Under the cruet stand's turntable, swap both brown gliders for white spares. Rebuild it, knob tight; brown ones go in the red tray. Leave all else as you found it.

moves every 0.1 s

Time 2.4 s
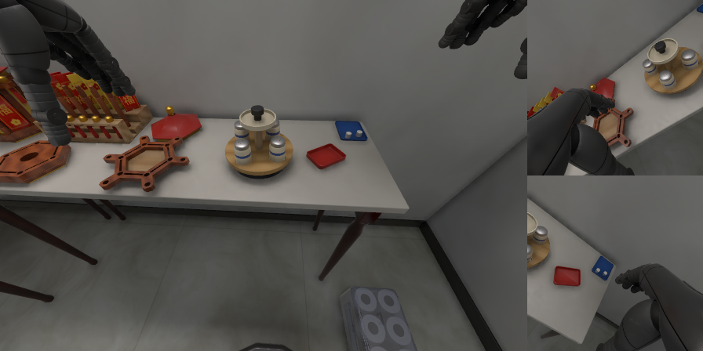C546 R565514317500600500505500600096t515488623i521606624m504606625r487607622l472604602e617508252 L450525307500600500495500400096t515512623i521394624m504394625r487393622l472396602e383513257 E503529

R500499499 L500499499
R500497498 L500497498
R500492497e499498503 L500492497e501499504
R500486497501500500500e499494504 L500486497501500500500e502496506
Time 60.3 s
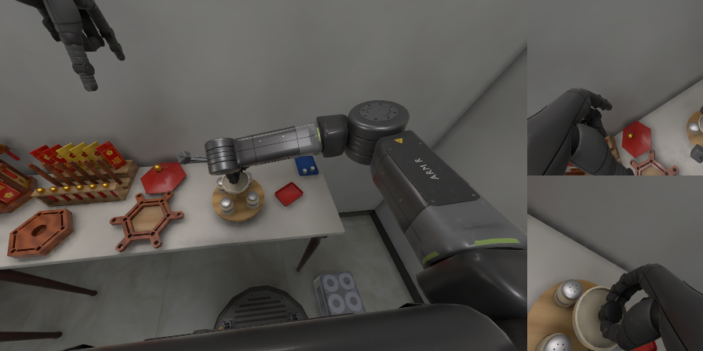C551 R477621350500600500495500600023t516527624i524566625m506566625r491540559l479539554e557556325 L435532337501600500511500401072t515512623i515395624m506457574r490460566l479461560e385532281 E494550

R501499500500448501500
R501499499500450501500e533491497
R501499499500455500500t498514496r499501498l500501498
R501499500500461500500
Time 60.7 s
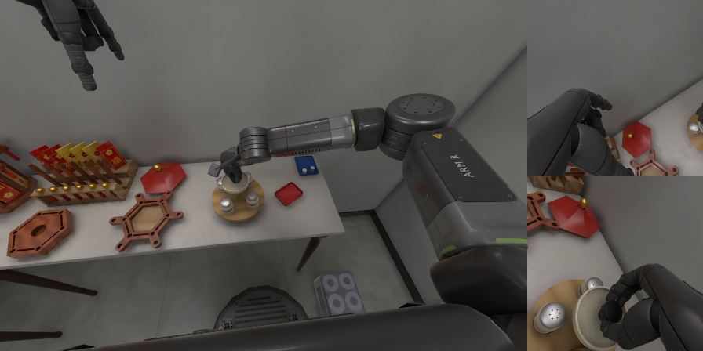C551 R477620350501600500430500571023t516528624i524566625m506567625r490541557l479541552e571552324 L435531337501600500511500401072t515512623i515395624m506457574r490460566l479461560e384532281 E494550

R501499500499463501500
R501499500500466501500t499512497i499495499r500502499l500501500
R501499500501468501500t499509498i499497499m500494498
R501499500501468500500
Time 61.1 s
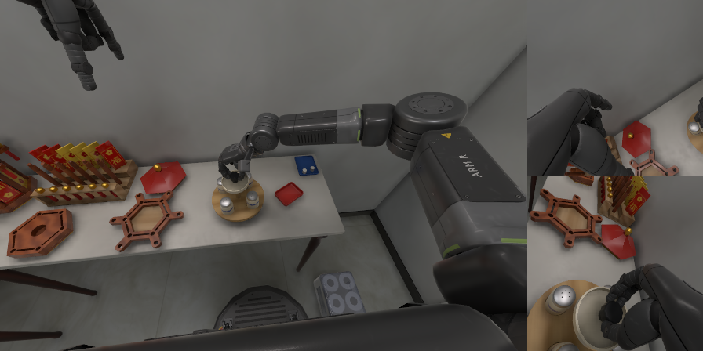C551 R477620350500600500404500527024t515527624i524566625m506567625r490543556l478542551e574552324 L435531337501600500511500401072t515512623i515395624m506457574r490460566l479461560e385532281 E494550

R500499500500465500500t500511497i499496499e494534498
R500498500500462500500t499513497i499495499m500493498e485545497
R501499500500459500500t499514496e473538498
R501499500500454500500m500493497
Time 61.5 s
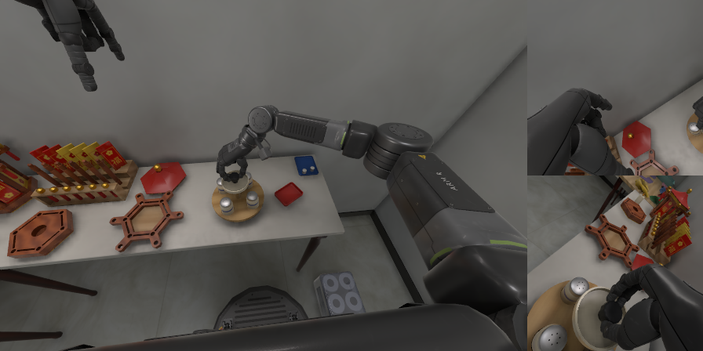C551 R477620351500600500404500473024t515527624i524566625m506566626r490543556l478542551e567567323 L435532337500600500511500401072t515512623i515395624m506457574r490460566l479461560e384532281 E494550

R500499499500454500500i499494498
R500499499500462500500
R500499499500475500500
R500498499500488500500
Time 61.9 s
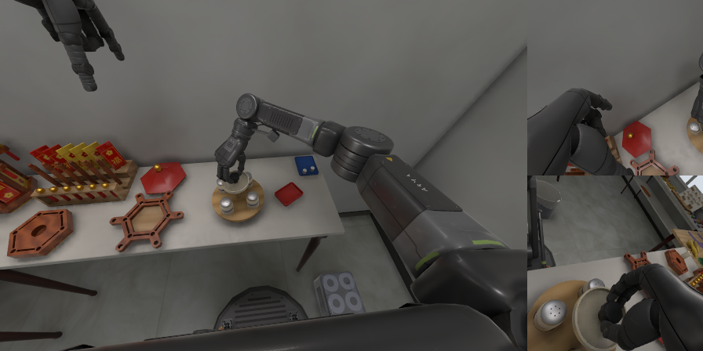C551 R478620351499600500432499427024t516527624i524566625m506566625r490543556l478542551e551568323 L435532337501600500511500401072t515512623i515395624m506457574r490460566l479461560e385532281 E494550

hold
hold
hold
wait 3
Rt497514496
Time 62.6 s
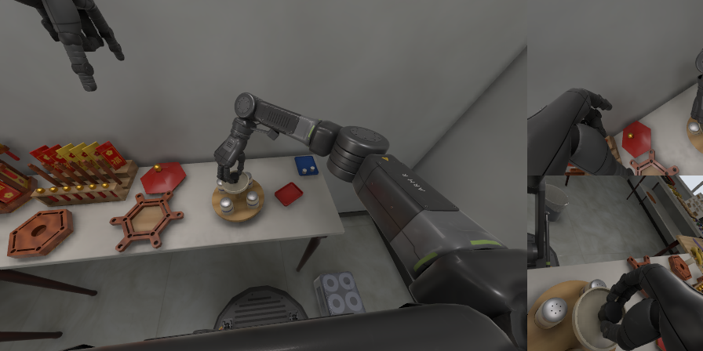C551 R477620351499600499434499425024t516527624i524566625m506566625r490543556l478542551e550568323 L435532337501600500511500401072t515512623i515395624m506457574r490460566l479461560e385532281 E494550

R501499499500500500500
hold
hold
hold
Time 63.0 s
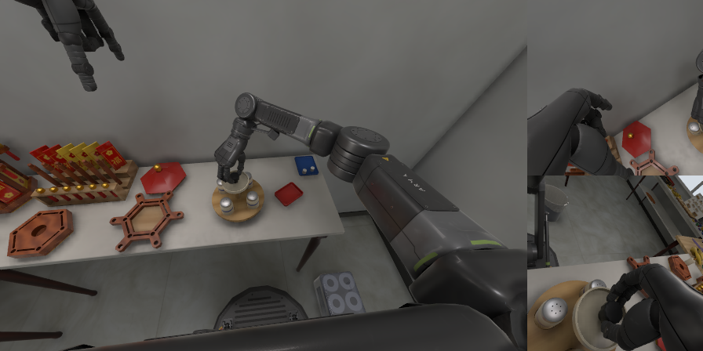C551 R478620351499600499434499425024t515527624i524566625m506566625r490543556l478542551e550568323 L435532337501600500511500401072t515512623i515395624m506457574r490460566l479461560e385532281 E494550

R500499499501501499500t498510497i500496499m500495498
R500499499501504499500t499503500i500499500m500498500
R500499499500513499500t500499500i500501500m500501500
R500499499500524499500t500499500i500502500m500501500
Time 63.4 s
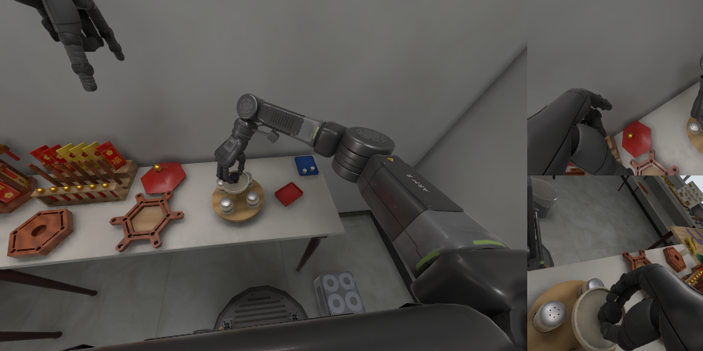C551 R477620351500600500424500435027t515525625i524567625m506567625r490543556l478542551e553569323 L435532337501600500511500401072t515512623i515395624m506457574r490460566l479461560e385532281 E494550

R501499499500536499500t500499500i500502500m500502500
R502499499500545500500t500499500i500503500m500503500e544498498
R502499498500546501500t501496500i500504500m500505500r500499501l500499501
R502498498501542501500r500499502l500500503
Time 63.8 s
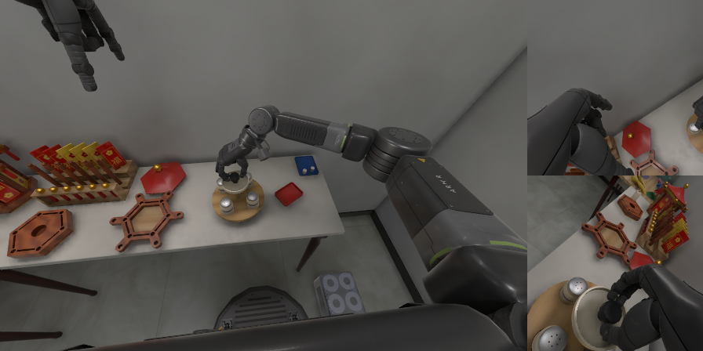C551 R477620351500600500400500492033t515523625i524571625m506571625r490543556l478542552e570568322 L435532337501600500511500401072t515512623i515395624m506457574r490460566l479461560e384532281 E494550

R501499498500540500500r500498506l500499504
R500499499500539500500r500499504l501498506e511493499
R500499499500538501500r500499507
R500499499500540501500i500501500r500499505l500500502
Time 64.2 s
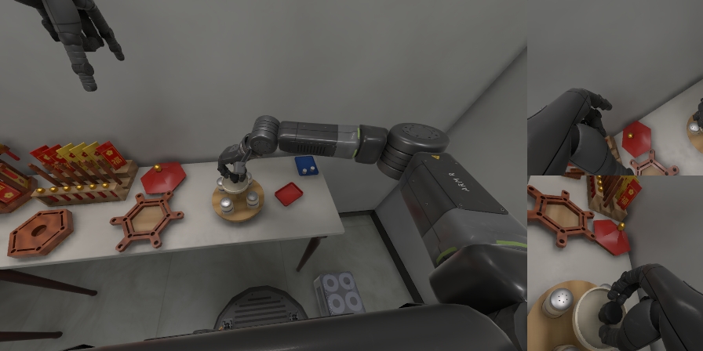C551 R477621350500600500412500547036t515521624i524572625m506572625r490541563l478540558e576565322 L435532337501600500511500401072t515512623i515395624m506457574r490460566l479461560e385532281 E494550

R501499500500542500500r500499503l500500502
R501499499500545500500r500500502
R500499499500549500500
R500498500500552500500
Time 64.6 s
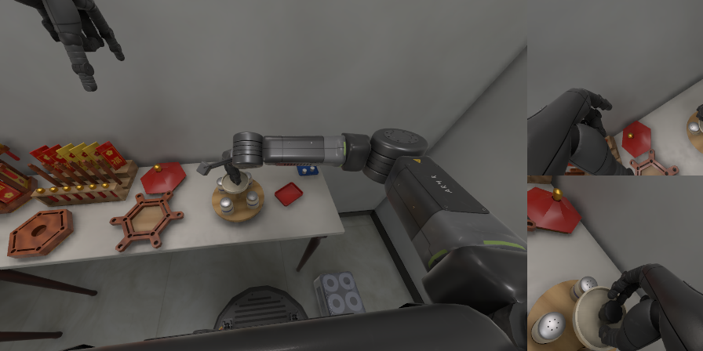C551 R477621350499600500462500593037t515521624i524573625m506572625r490540566l478540559e569569323 L435532337500600500511500401072t515512623i515395624m506457574r490460566l479461560e384532281 E494550

R500498500500553500500e456507502
R501499500500552499500l501499500
R501500499500553499500e450506496
R501500498499553499500e451494496
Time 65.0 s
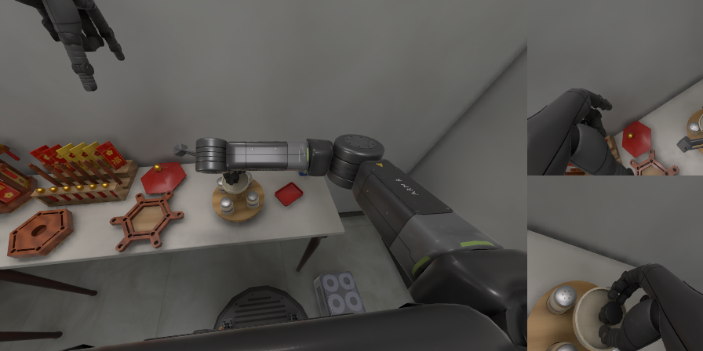C551 R477621351499600500538500592037t515521624i524573625m506572625r490540566l479539559e550573322 L435532337501600500511500401072t515512623i515395624m506457574r490460566l479461560e385532281 E494550

R501499498499553499500e452478497
R502499499500552499500t500505500i500497500m500495500e454475495
R502498500500552499500i500496500e456481491
R501498499500548500500t500505500m500495500e461485489
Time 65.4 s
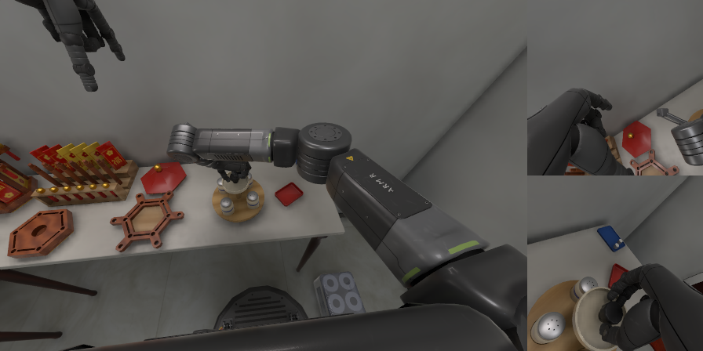C551 R478621351500600500592500540029t515525624i524570625m506568625r490540566l479539559e531564320 L435532337501600500511500401072t515512623i515395624m506457574r490460566l479461560e385532281 E494550

R501498499500538500500t500505500i500496500m501495500e470487490
R502498499500521500500i500496501m501499500e483490494
R502499499500498500500t500499500
R501499499500477500500t501504499i499500500m499497499
